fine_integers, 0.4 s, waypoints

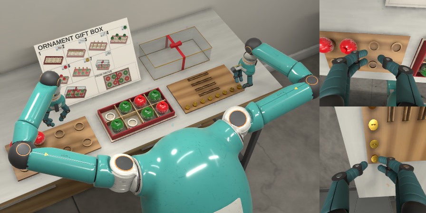R 373 -501 50, 2 0 -100, 100 -1 2, 23, tips 0 -21 145, 12 20 146, -12 19 146. L 493 337 112, 1 4 -100, 0 -100 -4, 22, tips 0 20 145, 12 -20 147, -12 -19 147. Base. Camera -585 524 1543, 53 -33 -79, -47 -88 5
37345,-50140,5019,22204,22029,205,2293,0,-2054,14527,1152,1988,14607,-1151,1910,14648,49280,33654,11230,-30996,-2,-108,2237,0,1999,14541,1152,-1969,14651,-1151,-1927,14675,0,0,0

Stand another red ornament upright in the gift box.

37342,-50156,4999,22202,22027,193,2286,0,-2065,14525,1151,1965,14600,-1152,2003,14651,49472,41993,10795,-31105,-80,-35,2227,0,2049,14538,1152,-1953,14652,-1152,-1894,14665,-10,14,0
